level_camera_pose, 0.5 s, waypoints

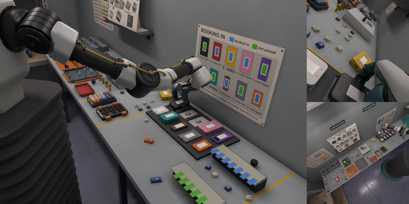R 135 595 1066, -2 99 16, -52 -15 84, 50, tips 15 14 124, 23 79 125, 7 79 125, -10 43 56, -22 41 51. Base. Camera 634, 0 49 87, 100 -1 0
R534649517498599516448485584050t500500500i500500500m500500500r500500500l500500500 B500500500

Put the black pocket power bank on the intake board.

R534649515495599515449485585035t503533491i499481496m499484496l501499501
